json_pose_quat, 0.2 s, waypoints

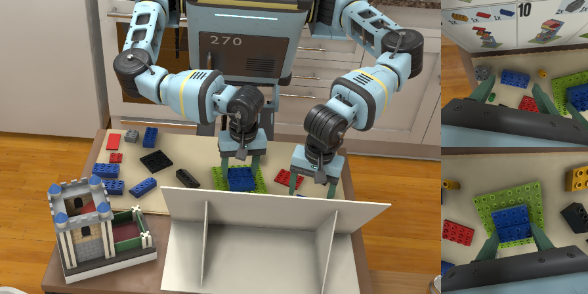R 529 9 38, 0 0 -100, 21 -98 0, 62. L 608 179 58, 1 0 -100, -31 -95 -1, 77. Base. Camera 1503 -31 956, -76 -1 -65, -6 100 5
{"right": {"position": [0.529, 0.009, 0.038], "rotation": [0.001, -0.995, -0.105, -0.001], "gripper": 0.062}, "left": {"position": [0.608, 0.179, 0.058], "rotation": [0.003, -0.988, 0.154, -0.006], "gripper": 0.077}, "base": [0.000, 0.000, 0.000]}

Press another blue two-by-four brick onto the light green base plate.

{"right": {"position": [0.529, 0.009, 0.017], "rotation": [0.001, -0.994, -0.105, 0.001], "gripper": 0.053}, "left": {"position": [0.609, 0.180, 0.057], "rotation": [0.003, -0.988, 0.155, -0.006]}}
